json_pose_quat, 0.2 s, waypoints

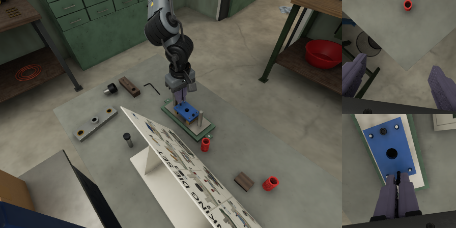R 159 -425 94, 0 0 -100, 61 -79 0, 8. L 452 -9 308, 9 -13 -99, -97 20 -11, 94. Base. Camera 643 -398 627, -60 -9 -79, -8 100 -5
{"right": {"position": [0.159, -0.425, 0.094], "rotation": [0.001, -0.947, -0.322, -0.002], "gripper": 0.008}, "left": {"position": [0.452, -0.009, 0.308], "rotation": [0.009, 0.628, -0.774, 0.079], "gripper": 0.094}, "base": [0.000, 0.000, 0.000]}

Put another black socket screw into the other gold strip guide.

{"right": {"position": [0.158, -0.427, 0.092], "rotation": [-0.001, -0.947, -0.322, 0.001], "gripper": 0.000}}
